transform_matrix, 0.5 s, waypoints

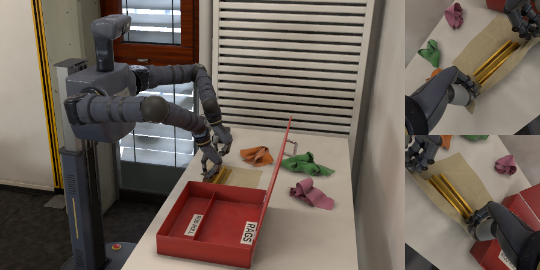R 474 16 874, -32 -10 -94, 90 28 -33, 0, tips 15 43 123, 22 55 126, 5 53 125, -12 49 122, -28 51 109. L 460 213 872, -28 3 -96, -95 11 28, 0, tips 15 -43 123, 21 -54 125, 3 -51 124, -12 -48 121, -28 -49 109. Base. Camera 1031 -1624 1747, -31 87 -38, 94 33 0
right matrix: -0.296 0.902 -0.316 0.474 0.955 0.277 -0.104 0.016 -0.006 -0.333 -0.943 0.874; gripper: 0.000; thumb: 0.015 0.043 0.123; index: 0.022 0.055 0.126; middle: 0.005 0.053 0.125; ring: -0.012 0.049 0.122; little: -0.028 0.051 0.109
left matrix: -0.114 -0.953 -0.281 0.460 -0.993 0.109 0.034 0.213 -0.001 0.283 -0.959 0.872; gripper: 0.000; thumb: 0.015 -0.043 0.123; index: 0.021 -0.054 0.125; middle: 0.003 -0.051 0.124; ring: -0.012 -0.048 0.121; little: -0.028 -0.049 0.109
base: 0.000 0.000 0.000

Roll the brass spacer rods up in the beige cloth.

right matrix: -0.296 0.811 -0.504 0.511 0.955 0.248 -0.162 0.018 -0.006 -0.530 -0.848 0.870; thumb: 0.017 0.059 0.116; index: 0.020 0.044 0.121; middle: 0.004 0.049 0.123
left matrix: -0.114 -0.870 -0.480 0.495 -0.993 0.101 0.054 0.217 0.002 0.483 -0.876 0.869; thumb: 0.017 -0.059 0.116; index: 0.020 -0.042 0.120; middle: 0.004 -0.047 0.122; little: -0.027 -0.050 0.109
